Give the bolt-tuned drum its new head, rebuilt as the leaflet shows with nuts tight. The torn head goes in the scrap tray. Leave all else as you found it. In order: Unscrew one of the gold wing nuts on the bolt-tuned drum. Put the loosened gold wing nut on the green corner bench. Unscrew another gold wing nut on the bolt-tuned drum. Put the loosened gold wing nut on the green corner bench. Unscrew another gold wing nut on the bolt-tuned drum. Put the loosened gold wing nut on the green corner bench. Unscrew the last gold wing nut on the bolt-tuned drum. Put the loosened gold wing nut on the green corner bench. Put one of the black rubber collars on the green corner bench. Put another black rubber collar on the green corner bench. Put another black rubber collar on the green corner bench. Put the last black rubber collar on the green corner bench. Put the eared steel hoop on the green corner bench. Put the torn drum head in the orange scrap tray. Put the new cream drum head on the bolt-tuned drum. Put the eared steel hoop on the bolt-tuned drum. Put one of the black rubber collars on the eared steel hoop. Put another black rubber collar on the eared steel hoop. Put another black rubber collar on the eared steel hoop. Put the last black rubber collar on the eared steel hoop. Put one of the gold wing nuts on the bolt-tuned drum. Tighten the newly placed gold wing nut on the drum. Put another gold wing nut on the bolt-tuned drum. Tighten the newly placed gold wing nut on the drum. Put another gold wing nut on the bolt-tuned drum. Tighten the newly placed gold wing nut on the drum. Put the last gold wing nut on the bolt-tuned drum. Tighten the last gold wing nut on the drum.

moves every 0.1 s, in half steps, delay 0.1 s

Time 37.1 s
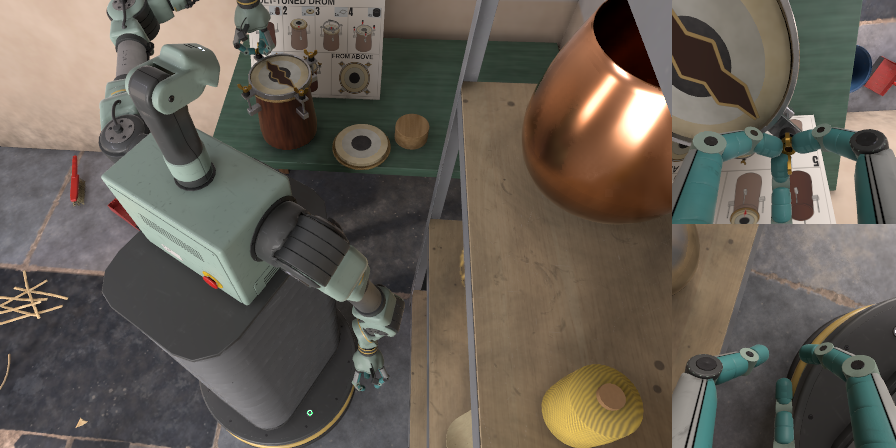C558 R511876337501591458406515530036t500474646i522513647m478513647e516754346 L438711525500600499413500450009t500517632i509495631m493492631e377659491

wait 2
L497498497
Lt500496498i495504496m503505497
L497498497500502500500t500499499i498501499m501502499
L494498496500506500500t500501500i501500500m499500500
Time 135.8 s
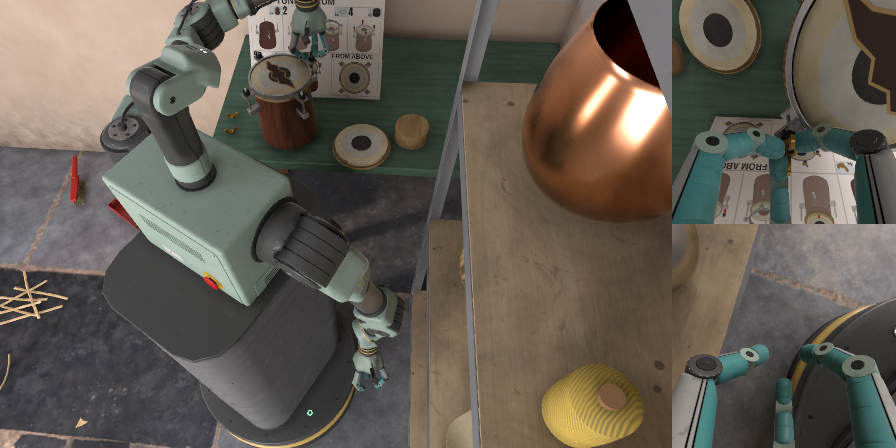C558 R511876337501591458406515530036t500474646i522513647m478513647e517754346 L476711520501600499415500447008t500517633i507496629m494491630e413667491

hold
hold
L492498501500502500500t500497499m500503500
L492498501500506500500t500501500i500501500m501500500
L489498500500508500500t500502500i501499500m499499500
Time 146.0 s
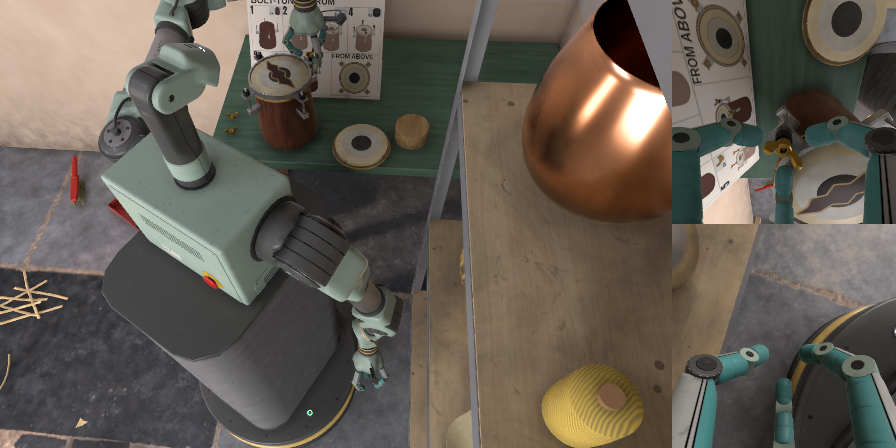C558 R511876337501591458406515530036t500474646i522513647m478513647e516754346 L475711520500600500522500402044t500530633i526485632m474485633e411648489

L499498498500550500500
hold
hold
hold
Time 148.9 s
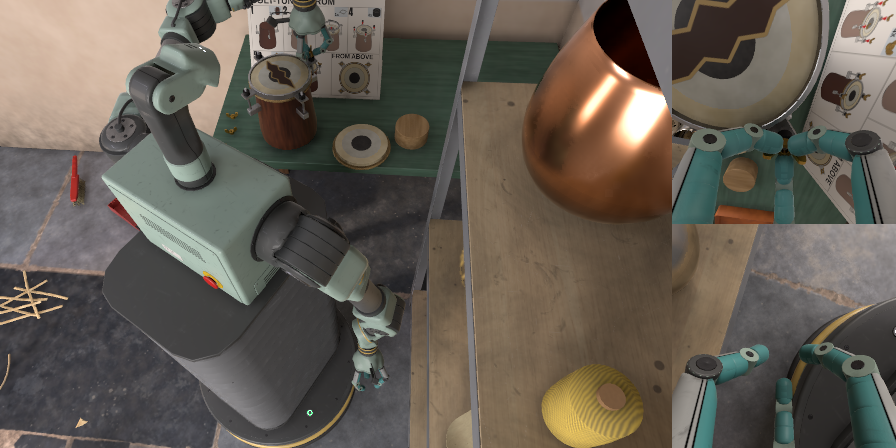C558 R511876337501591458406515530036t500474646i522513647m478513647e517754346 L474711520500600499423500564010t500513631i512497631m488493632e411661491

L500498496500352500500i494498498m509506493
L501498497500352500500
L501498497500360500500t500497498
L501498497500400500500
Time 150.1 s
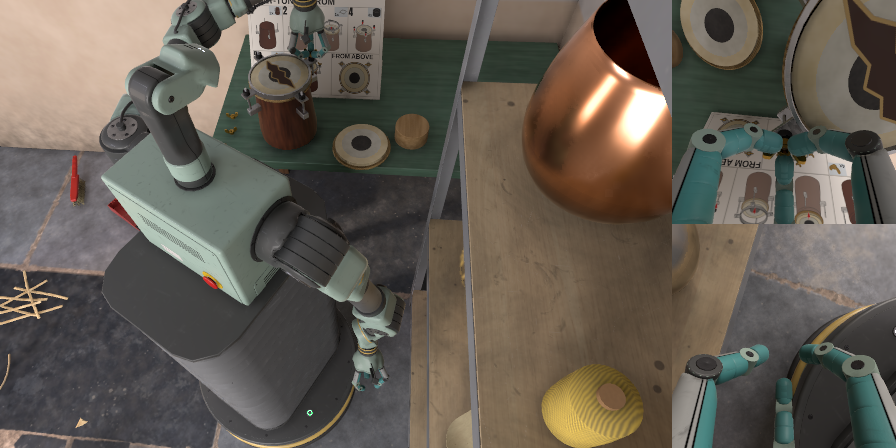C558 R511876337501591458406515530036t500474646i522513647m478513647e517754346 L475711520500600499413500450011t500513631i512496632m487493633e412665491

L496498500500516500500t500504500i503498500m497498500
L496498500500552500500t500505500i504497500m497498500
L496498500500594500500t500513502i511491501m490494500e504492499
L497496499500626500500t500513501i511491501m490494500
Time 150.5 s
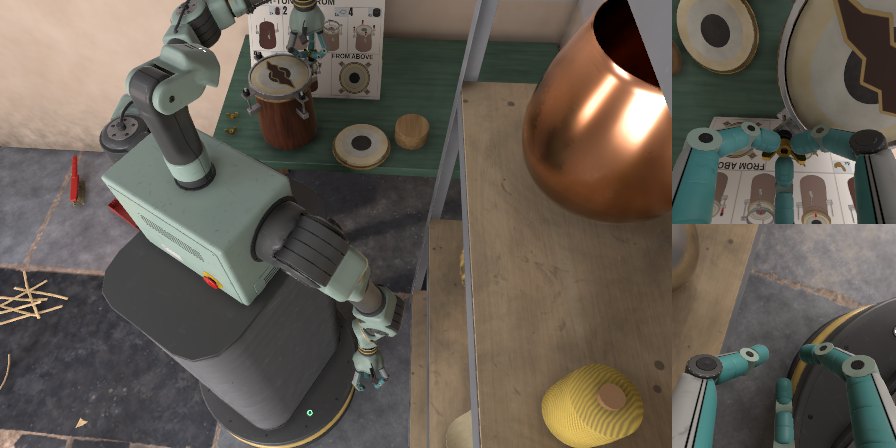C558 R511876337501591458406515530036t500474646i522513647m478513647e517754346 L475711520500600499406500466019t500518631i515494631m484491633e411664491

L497498499502636499500t500510501i509492501
L499496498500636500500t500505501
L499496498500636500500
L499496498500638500500
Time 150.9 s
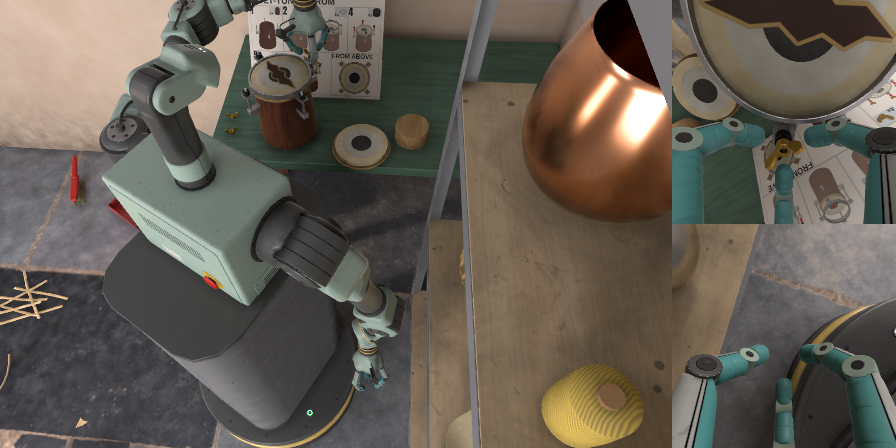C558 R511876337501591458406515530036t500474646i522513647m478513647e517754346 L474711520500600499411500545043t500530633i525486633m475486633e411661491

L499498498500638500500
L499498496500638500500
L499498496500636500500
L499496498499638498500
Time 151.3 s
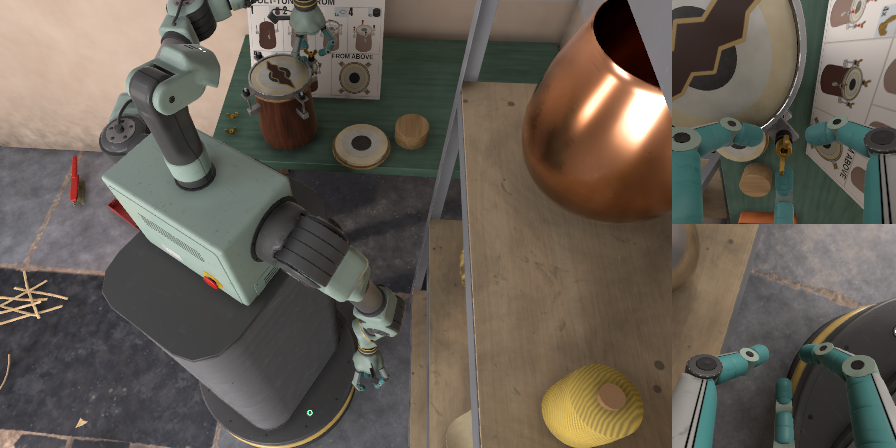C558 R511876337501591458406515530036t500474646i522513647m478513647e517754346 L475711520499600500473500596044t500531633i526485633m475485633e411657490

L497498499500638500500
L497496499500638500500
L499498496502636499500
L499496498499636498500
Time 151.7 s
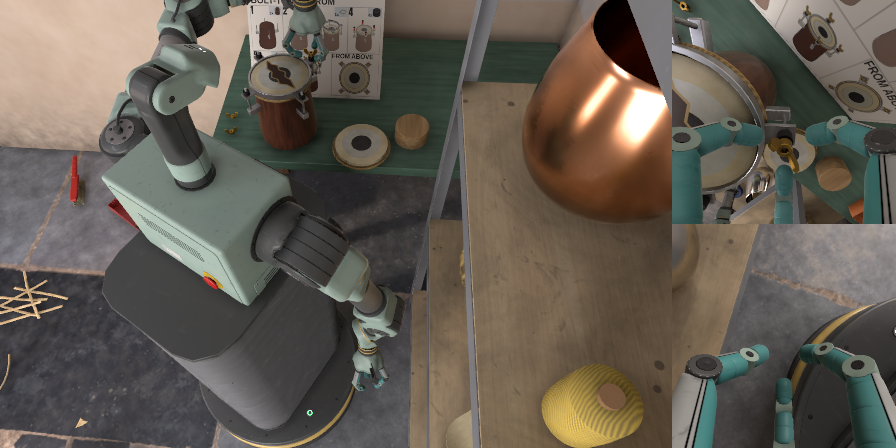C558 R511876337501591458406515530036t500474646i522513647m478513647e517754346 L474711520499600500553500585044t500531633i526485633m475485633e411654490

L499496498499636498500
L497498499500638500500
L499496496500638500500e504498499
L497498497500638500500
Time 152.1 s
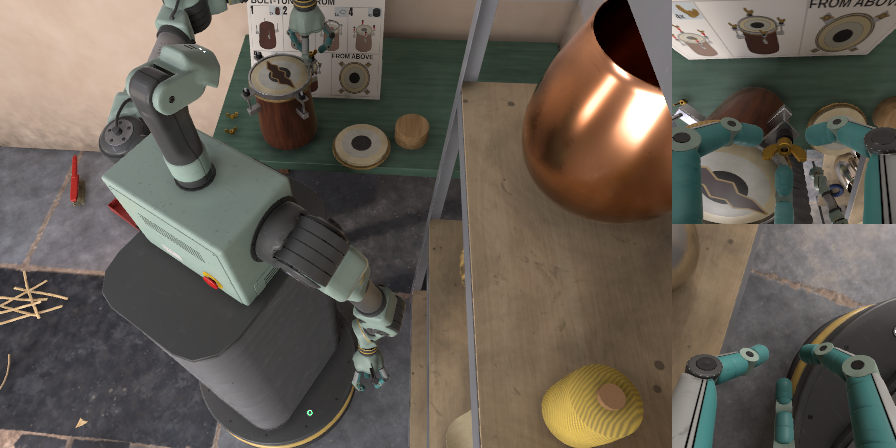C558 R511876337501591458406515530036t500474646i522513647m478513647e517754346 L475711520500600500598500519044t500531633i526485633m475485633e410652490

L497498499500636500500
L497498499500638500500
L499496498500638500500
L499496496500638500500
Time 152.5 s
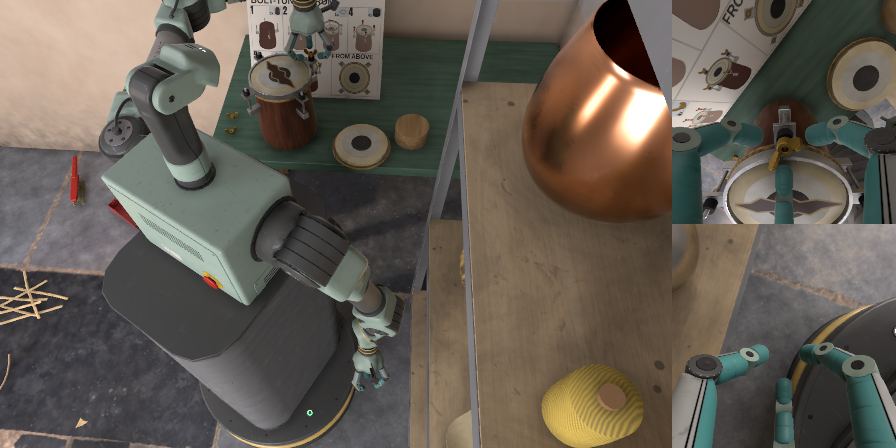C558 R511876337501591458406515530036t500474646i522513647m478513647e516754346 L474711520500600500580500440044t500531633i526485633m475485633e410650489

L499496498499636498500
L499498498499636498500
L499498498500630500500
L499498498500592500500
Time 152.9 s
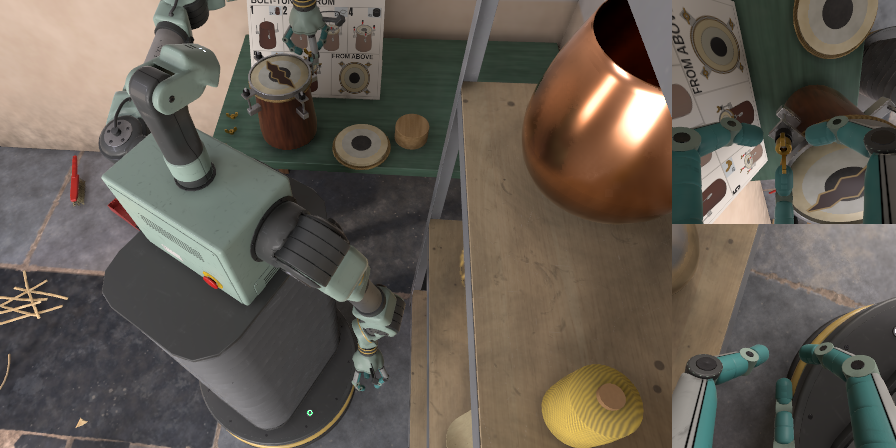C558 R511876337501591458406515530036t500474646i522513647m478513647e517754346 L475711520501600500510500401044t500531633i526485633m475485633e411649489

L499496498500548500500
hold
hold
hold
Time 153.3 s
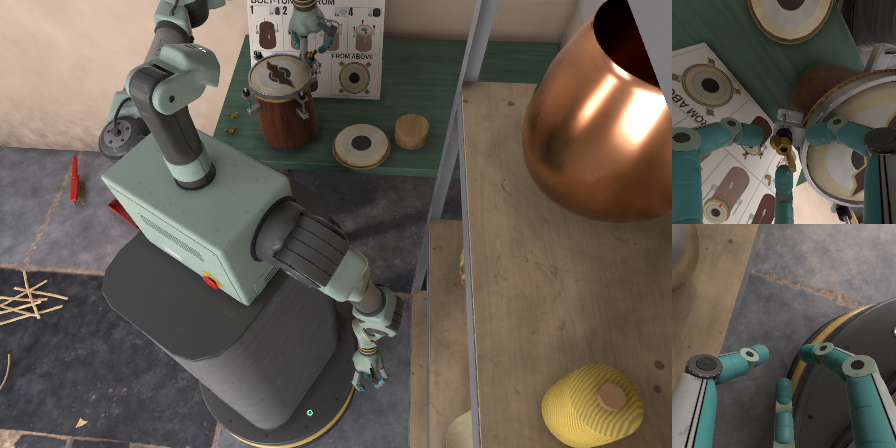C558 R511876337501591458406515530036t500474646i522513647m478513647e517754346 L475711520500600499479499402044t500531633i526485633m475485633e411648489

L500498500502498499500t500498500i496502500m504502500
L501498502t500490500i489506500m511506500
L501500502502496499500t500489500
L500498500500488500500t500488500i489506500m511506500
L497498499500450500500t500491499i495503499m505503499
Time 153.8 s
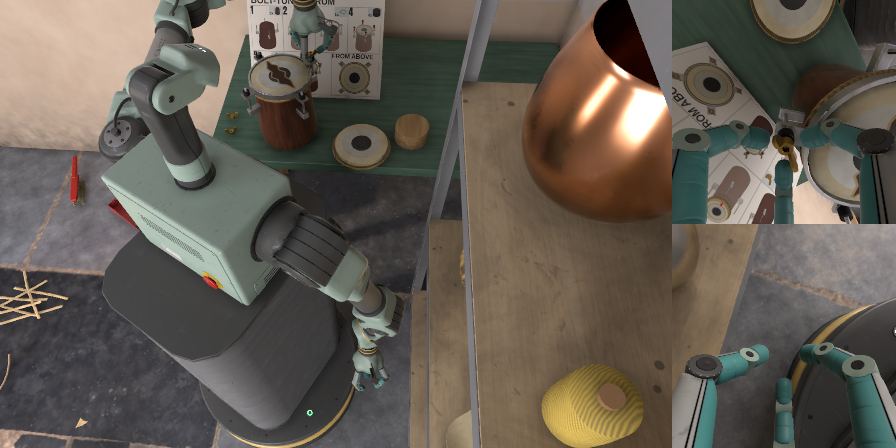C558 R511876337501591458406515530036t500474646i522513647m478513647e517754346 L475711521501600500481500402024t500521633i517490633m483490633e411648489

L495496498500408500500t500499499m502501499
L495498498501374502500t500501498i496502497m504502497
L494498496500364500500t500498496i492505494m508506494
L495498493500362500500t500493494i487507491m512510490
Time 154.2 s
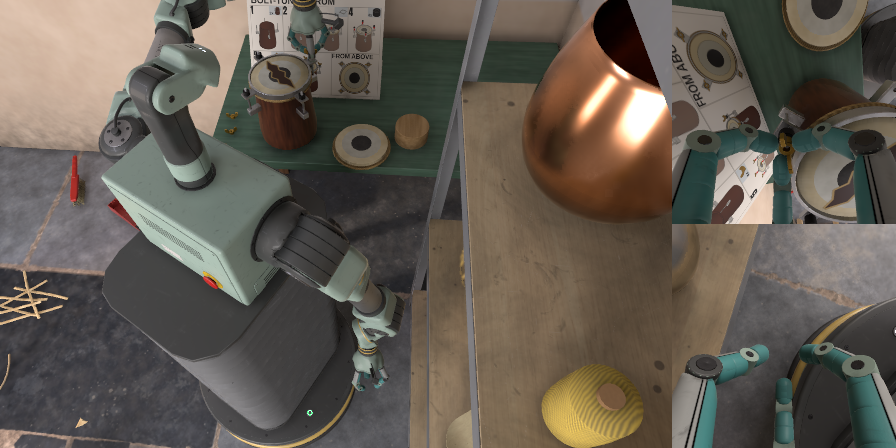C558 R511876337501591458406515530036t500474646i522513647m478513647e517754346 L474711521500600500534500406014t500518632i512493631m489491632e411649489

L495496493500362500500m511509491
L497494491500360500500t500491496i489506493m510509493
L497494491500360500500e501520504
L499496492500360500500i488506492
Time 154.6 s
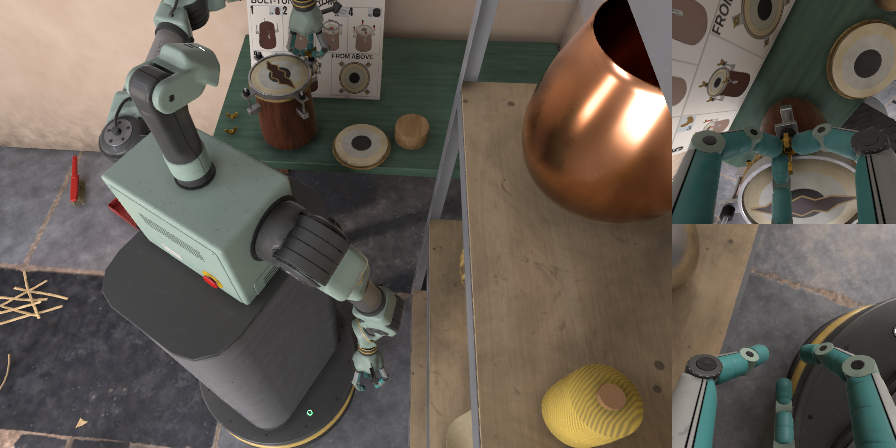C558 R511876337501591458406515530036t500474646i522513647m478513647e517754346 L474711520500600500593500463009t500517631i510495630m492493631e410651490

L499496492500362500500
L502498493500362500500t500493495i490505492m508508492
L502498493500362500500t500494496i491504493m507507493
L502498493500360500500i492504494m506507494
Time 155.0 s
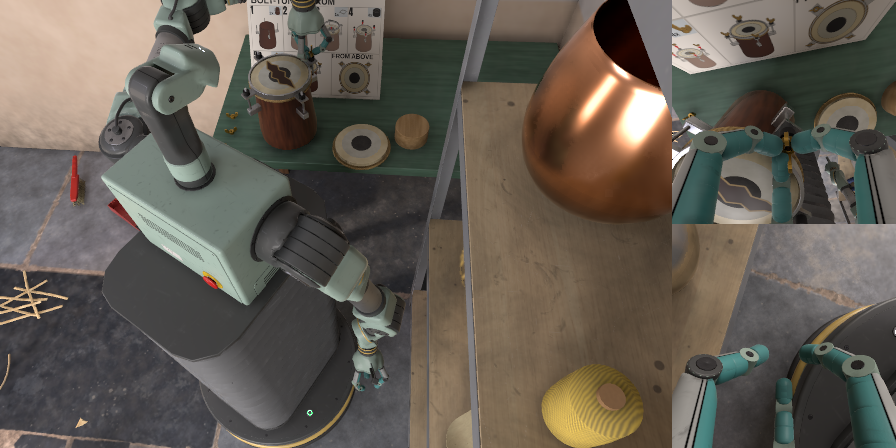C558 R511876337501591458406515530036t500474646i522513647m478513647e517754346 L474711520500600500590500544009t500516632i510495631m493493631e410654490

L502498495500360500500t500495497m505506495
L502498495500360500500i492503495
L503498497500360500500
L503498497500360500500
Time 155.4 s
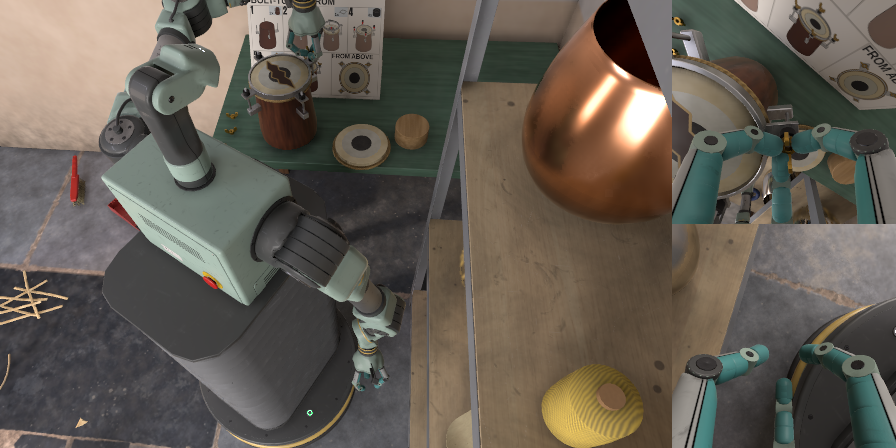C558 R511876337501591458406515530036t500474646i522513647m478513647e517754346 L474711519500600500527500596009t500517632i509495631m492493631e410656491

L504498499500360500500
L502498499500362500500
L503498501500362500500
L501498502500362500500i493503495m504506496e511528500
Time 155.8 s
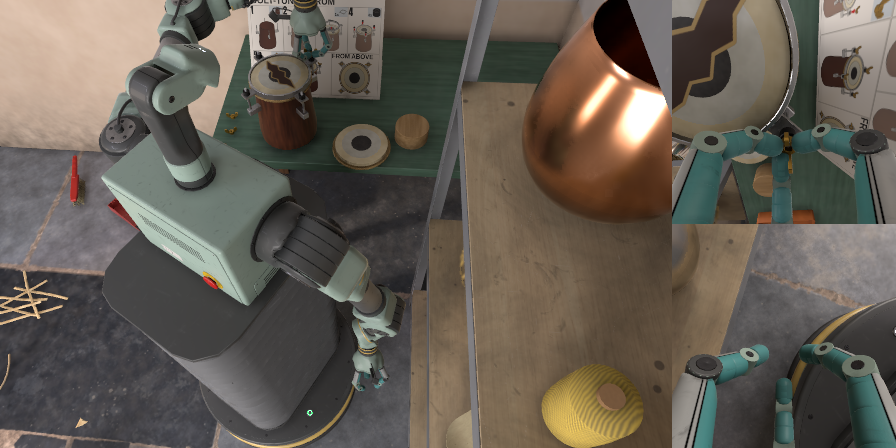C558 R511876337501591458406515530036t500474646i522513647m478513647e517754346 L475711519500600500447500585009t500517632i509495631m492493631e411659491

L501498502500360500500
L499498503500360500500
L499498503500360500500
L496498501500362500500
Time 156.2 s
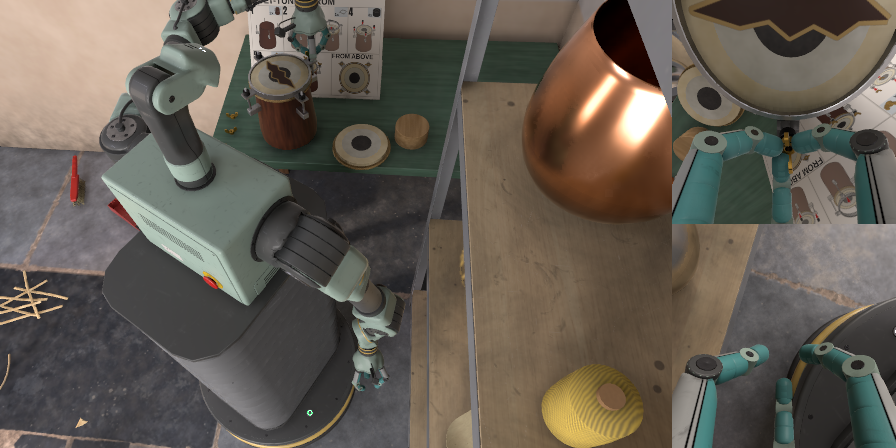C558 R511876337501591458406515530036t500474646i522513647m478513647e516754346 L476711520500600500401500517009t500517632i509495631m492493631e412663491

L496498501500368500500
L496498500500408500500
L497498499500452500500
L497498497
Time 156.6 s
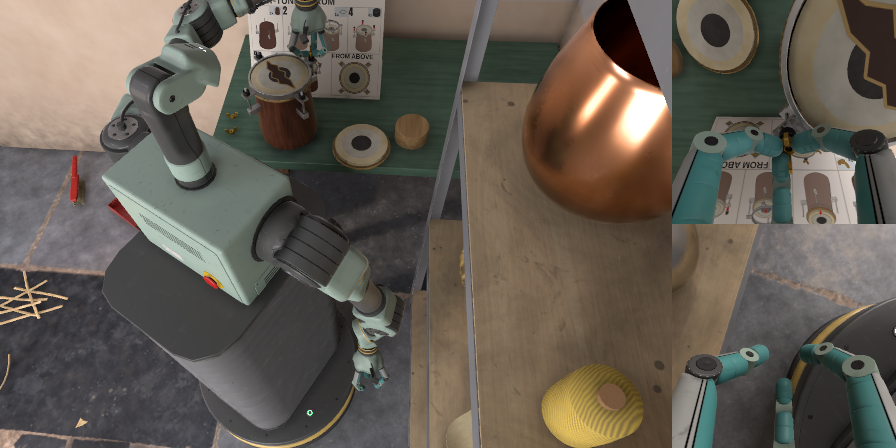C558 R511876337501591458406515530036t500474646i522513647m478513647e516754346 L476711520500600500414500449009t500516631i509495631m492492631e413666491

hold
hold
L494498496500504500500t500497498i495503496m504505497
L494498496500506500500t500499500i498501499m501502499
L492498495500508500500t500501500i501500500m499500500
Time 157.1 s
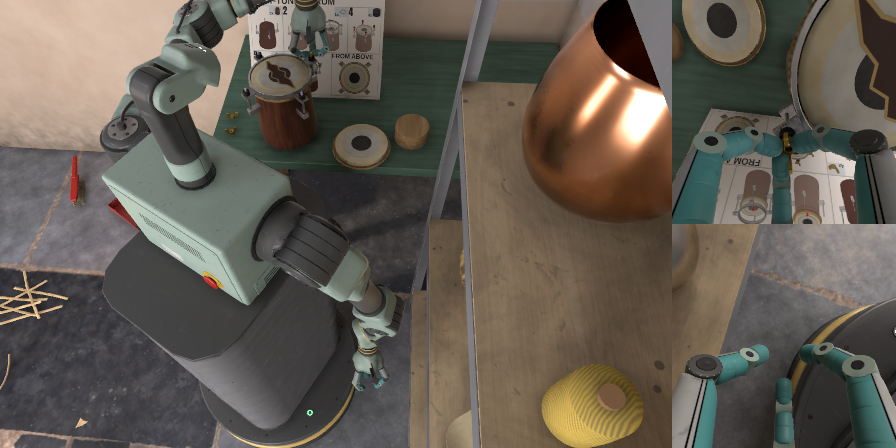C558 R511876337501591458406515530036t500474646i522513647m478513647e516754346 L476711520500600500415500447009t500516631i509495631m492492632e412666491

L492498495500518500500t500502500i502499500m498499500
L492498495499556498500t500504500i503499500m497499500
L492498496499598498500t500505500i504499500m496499500
L495498498500630500500t500511501i514493501m485495501
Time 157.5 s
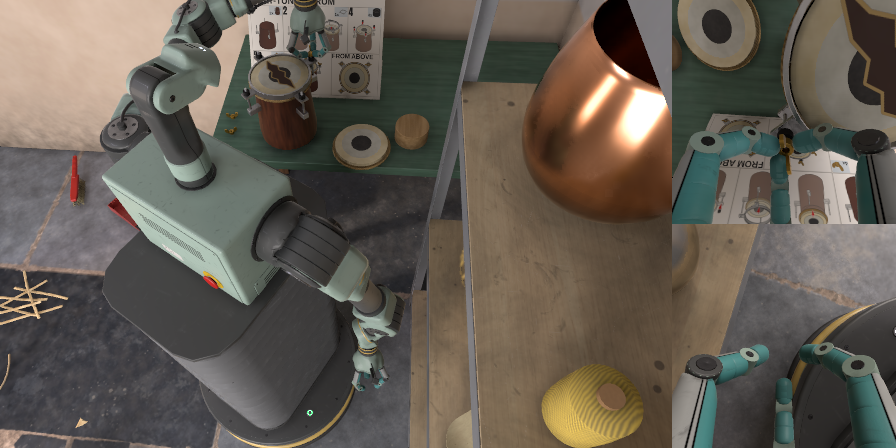C558 R511876337501591458406515530036t500474646i522513647m478513647e516754346 L475711520500600500407500464015t500519632i511493631m490490632e411665491

L497496499500642500500t500511501i518491500m481493500
L499496498500644500500t500507501i519492500m486495500
L499496498500644500500i514495499m494498500
L497498499500642500500i502499501
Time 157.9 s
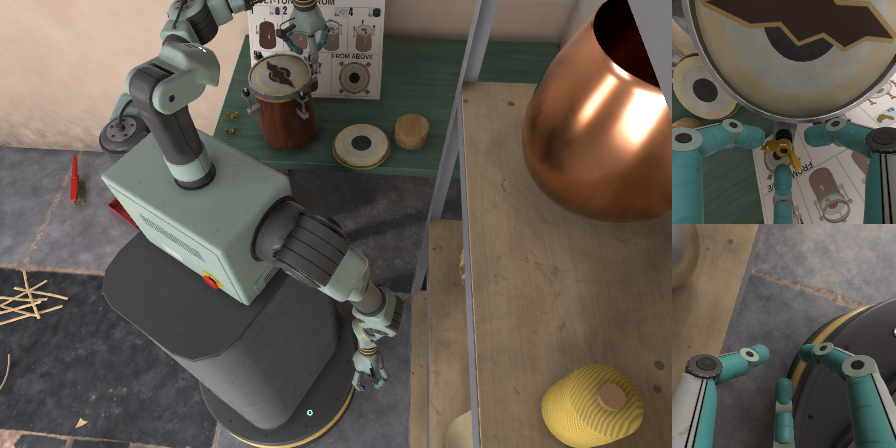C558 R511876337501591458406515530036t500474646i522513647m478513647e516754346 L475711520500600499411500545047t500530633i529484632m473484632e411660491

L499498498500642500500i496502501m501501501
L499496498500642500500
L499496496499642498500i496502500m501501500e504492499
L499496496500642500500i498501500
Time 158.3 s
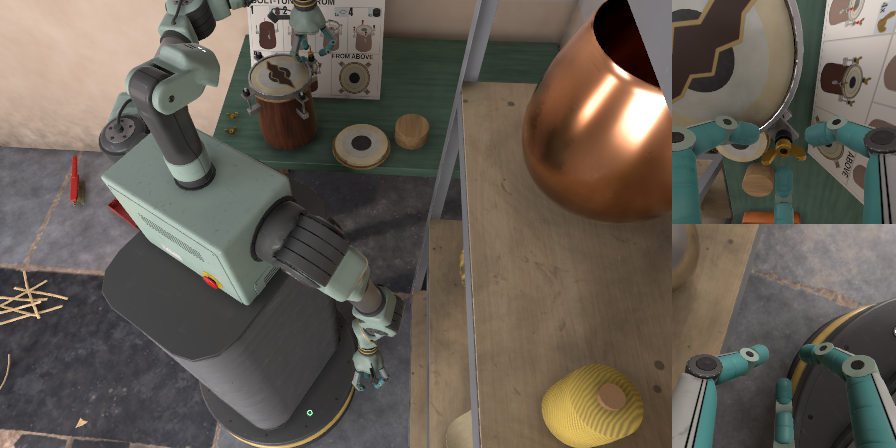C558 R511876337501591458406515530036t500474646i522513647m478513647e516754346 L475711520499600499476500597045t500530633i528485632m474485633e411656490

L497498497499642498500
L499496498502644499500
L497498499500642500500
L499498498500642500500
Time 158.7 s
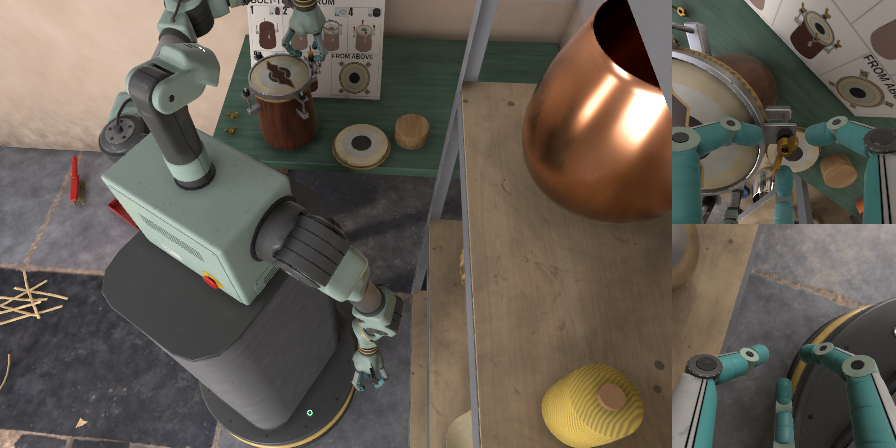C558 R511876337501591458406515530036t500474646i522513647m478513647e516754346 L475711520499600500558500581044t500530633i526485632m474485632e411654490

L499496498500642500500
L499496496500642500500
L499496496500642500500
L497498497500642500500
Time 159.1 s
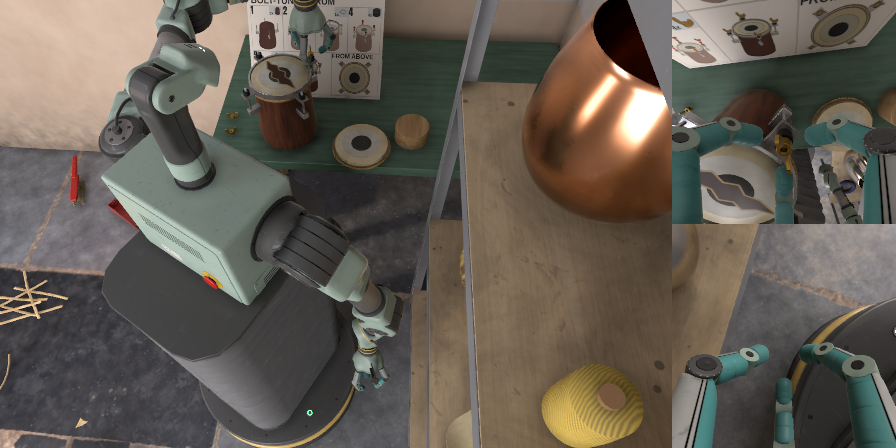C558 R511876337501591458406515530036t500474646i522513647m478513647e516754346 L475711520499600500600501509044t500530633i526485632m474485632e411651490

L499498498499642498500
L499498498499644498500
L499496498500642500500
L497496499500642500500
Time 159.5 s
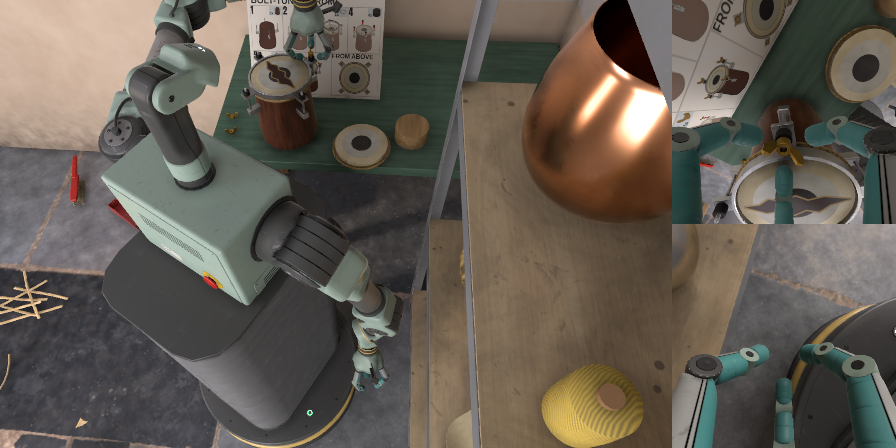C558 R511876337501591458406515530036t500474646i522513647m478513647e516754346 L475711520500600500572500430044t500530633i526485632m474485632e411649489

L497498497500642500500
L497498499500642500500
L499498498500636500500
L499496498500594500500
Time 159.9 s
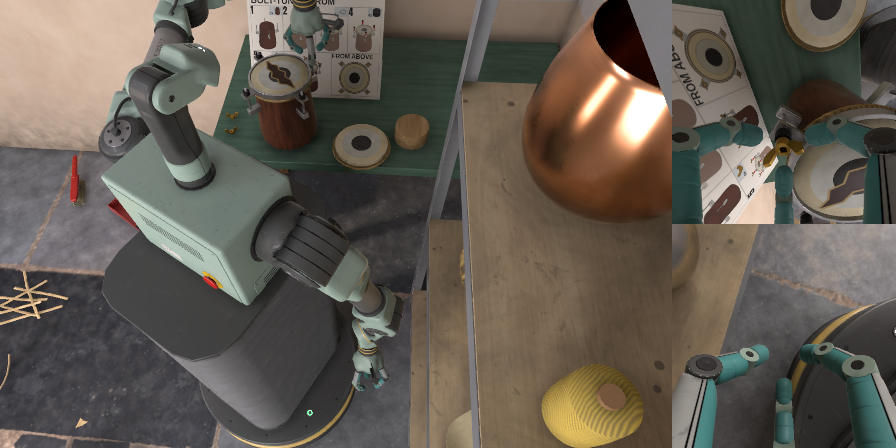C558 R511876337501591458406515530036t500474646i522513647m478513647e516754346 L474711520500600500495500400044t500530633i526485632m474485632e411647489

L499496496500550500500
hold
hold
L499498498
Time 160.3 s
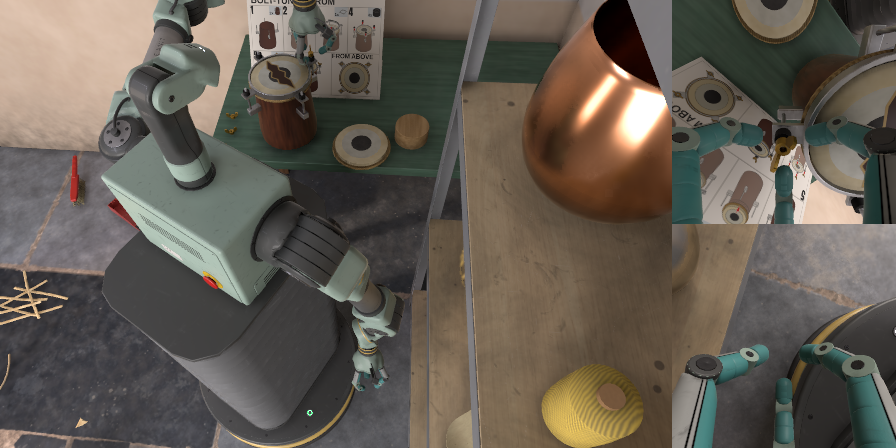C558 R511876337501591458406515530036t500474646i522513647m478513647e516754346 L474711520500600500463500407044t500530633i526485632m474485632e411647489

Lt500494499i496502500m504502500
L499500498t500486499i490506500m510506500
L498502501500502500500t500487500i490506500m510506500
L498502501t500490500i490506500m510506500
L498500501500496500500t500503500i499500499m501501499
